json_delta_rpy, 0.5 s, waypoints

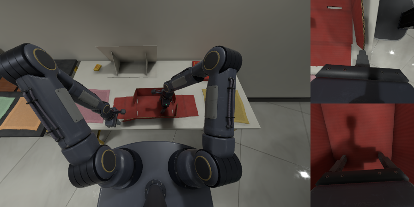R 463 -44 16, -1 20 -98, 100 4 0, 100. L 324 243 23, 0 -14 -99, -100 0 0, 0. Base. Head 0 60. Camera 37 1 775, 50 0 -86, 0 -100 0

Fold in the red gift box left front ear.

{"right": {"position": {"x": -0.4, "y": 0.1, "z": -11.3}, "rotation": {"roll": 0.3, "pitch": 0.0, "yaw": 0.0}}, "left": {"position": {"x": -26.7, "y": -58.7, "z": -1.3}, "rotation": {"roll": 0.0, "pitch": 0.3, "yaw": 0.1}}, "head": {"pan": 0.0, "tilt": -0.1}}
